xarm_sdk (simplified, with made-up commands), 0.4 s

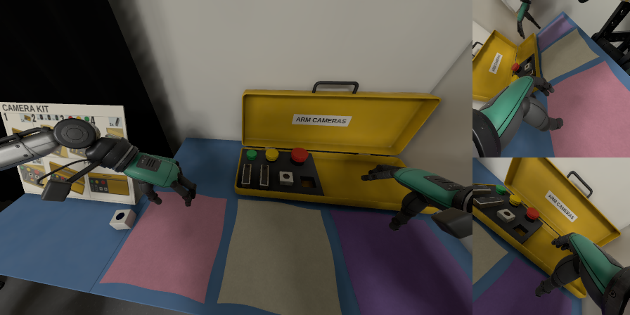R 438 -287 868, 21 5 -98, 96 15 21, 96, tips 15 -12 123, 21 106 124, 4 106 125, -13 107 122, -28 104 102. L 380 211 864, 0 -1 -100, -16 99 -1, 61, tips 15 -9 125, 24 -85 125, 7 -85 125, -10 -40 66, -21 -39 59. Base. Head 8 30. Camera 191 13 1207, 72 12 -69, 14 -99 -3
right.set_servo_cartesian([437.9, -286.9, 868.1, 167.7, -1.1, 99.4])
right.set_gripper_position(850)
right.move_thumb(15.0, -12.1, 123.0)
right.move_index(21.1, 105.7, 124.2)
right.move_middle(4.0, 106.4, 125.3)
right.move_ring(-12.5, 106.7, 121.6)
right.move_little(-28.1, 104.4, 102.2)
left.set_servo_cartesian([380.0, 210.9, 864.3, -179.6, 0.0, -171.0])
left.set_gripper_position(542)
left.move_thumb(14.8, -9.1, 124.9)
left.move_index(24.0, -85.2, 125.3)
left.move_middle(6.6, -85.4, 125.3)
left.move_ring(-10.0, -39.9, 65.8)
left.move_little(-21.2, -38.6, 59.5)
base.move(0.0, 0.0, 0.0)
head.move(8.1, 30.0)

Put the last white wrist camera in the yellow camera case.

right.set_servo_cartesian([437.9, -287.1, 868.1, 167.7, -1.1, 99.3])
right.move_thumb(14.9, -12.0, 123.1)
right.move_index(21.1, 105.6, 124.2)
right.move_ring(-12.6, 106.7, 121.6)
left.set_servo_cartesian([353.3, 287.6, 861.2, -179.7, -0.5, -168.7])
left.move_thumb(14.9, -9.4, 124.8)
left.move_index(24.0, -85.4, 125.3)
left.move_middle(6.6, -85.6, 125.4)
left.move_ring(-10.1, -39.9, 65.8)
left.move_little(-20.9, -38.6, 59.5)
base.move(0.0, 0.1, 0.0)
head.move(8.0, 30.1)
